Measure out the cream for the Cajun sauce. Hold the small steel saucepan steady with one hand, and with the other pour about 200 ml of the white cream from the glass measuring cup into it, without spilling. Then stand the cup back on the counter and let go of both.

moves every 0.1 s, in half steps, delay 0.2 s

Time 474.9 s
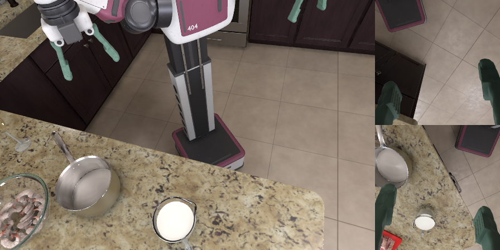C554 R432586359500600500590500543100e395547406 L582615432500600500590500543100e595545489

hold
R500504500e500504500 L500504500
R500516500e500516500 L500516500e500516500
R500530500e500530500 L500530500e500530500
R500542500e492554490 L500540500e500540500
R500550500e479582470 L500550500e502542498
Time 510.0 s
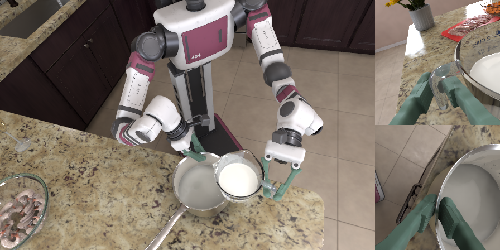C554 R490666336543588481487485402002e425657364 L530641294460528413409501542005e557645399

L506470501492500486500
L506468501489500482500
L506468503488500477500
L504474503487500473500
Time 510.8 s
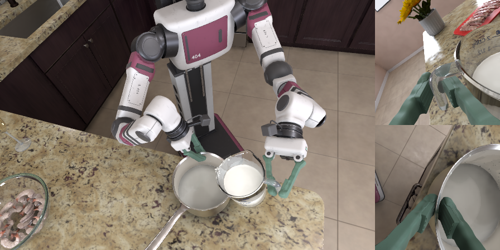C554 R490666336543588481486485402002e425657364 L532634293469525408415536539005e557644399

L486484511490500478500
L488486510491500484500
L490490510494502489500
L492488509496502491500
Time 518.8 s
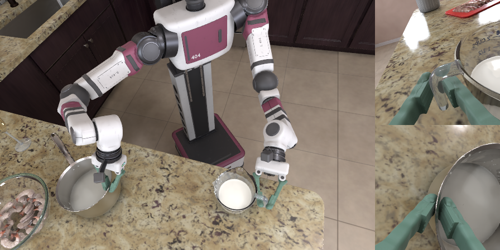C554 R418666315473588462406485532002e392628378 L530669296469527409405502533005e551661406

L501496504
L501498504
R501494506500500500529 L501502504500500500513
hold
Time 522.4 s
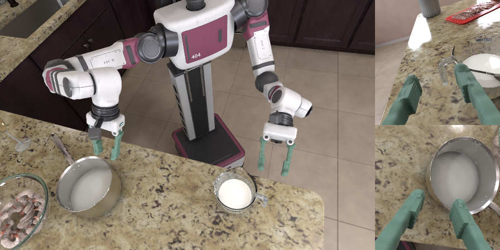C554 R423640330473588462406485531035e390607382 L538655316469526409406501533045e556673418

hold
hold
hold
hold
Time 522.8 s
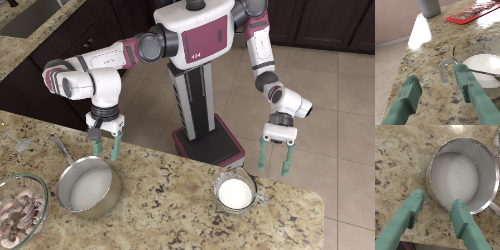C554 R423640330473588462406485531035e390607382 L538655316469526409406501533045e556673418

hold
hold
hold
hold
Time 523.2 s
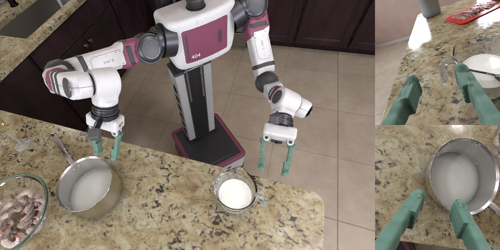C554 R423640330473588462406485531035e390607382 L538655316469526409405501533045e556673418

hold
hold
hold
hold
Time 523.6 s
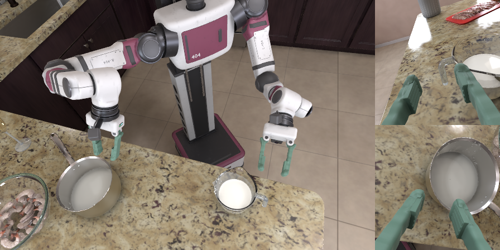C554 R423640330473588462406485531035e390607382 L538655316469526409405501533045e556673418

hold
hold
hold
hold
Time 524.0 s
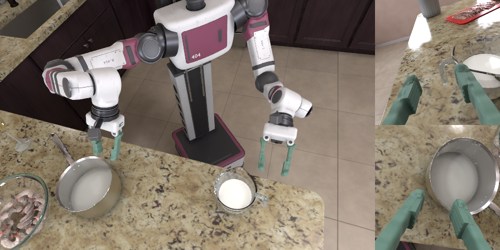C554 R423640330473588462406485531035e390607382 L538655316469526409405501533045e556673418

done
